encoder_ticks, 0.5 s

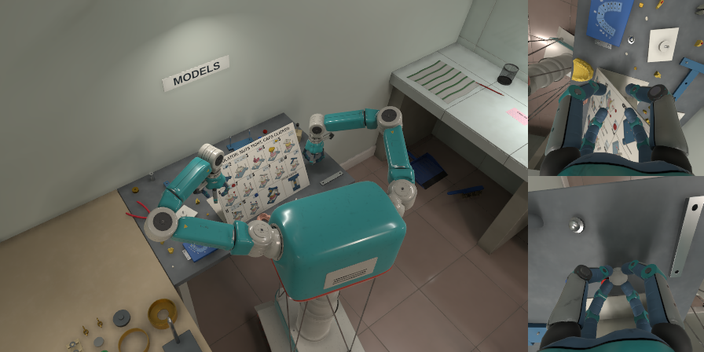R joints 102 46 -97 92 106 -73 -83, 493 -148 48, -1 -1 -100, -82 58 0, 21, tips 0 -15 123, 19 0 123, 0 19 123, -15 0 123. L joints 98 97 -70 128 -63 96 132, 328 345 200, 0 0 -100, 21 98 0, 40, tips 0 27 123, 27 0 123, 0 -27 123, -27 0 123. Torso joints 370. Base. Camera -648 523 1474, 60 -23 -77, -34 -94 2
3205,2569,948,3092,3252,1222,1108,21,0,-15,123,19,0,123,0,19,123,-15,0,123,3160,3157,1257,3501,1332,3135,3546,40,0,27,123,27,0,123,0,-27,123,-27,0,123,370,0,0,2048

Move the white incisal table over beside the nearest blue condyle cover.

3157,2461,951,2836,3269,1207,956,6,0,-11,121,11,0,120,0,10,120,-8,0,119,3159,3157,1256,3502,1331,3133,3546,40,0,27,123,27,0,123,0,-27,123,-28,0,123,371,0,0,2048
